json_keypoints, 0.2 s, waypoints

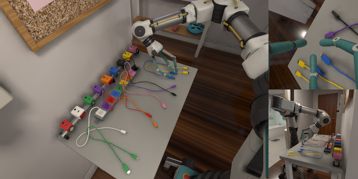R 386 -406 86, -71 0 -70, 70 0 -71, 30, tips 0 -22 200, 18 11 199, -19 11 199. Base. Camera 277 201 681, 32 -53 -79, -88 -47 -4
{"arm": {"points": [471.4, -407.0, 170.1, 368.1, -406.4, 104.0, 403.4, -406.4, 68.0], "thumb": [0.0, -21.7, 199.6], "index": [18.3, 11.0, 199.4], "middle": [-18.9, 10.8, 199.4]}, "base": [0.0, 0.0, 0.000]}

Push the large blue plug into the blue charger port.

{"arm": {"points": [467.8, -410.3, 153.0, 363.5, -410.6, 88.3, 398.9, -410.7, 51.5], "index": [18.2, 11.0, 199.5], "middle": [-18.7, 10.6, 199.3]}, "base": [0.0, 0.5, 0.000]}
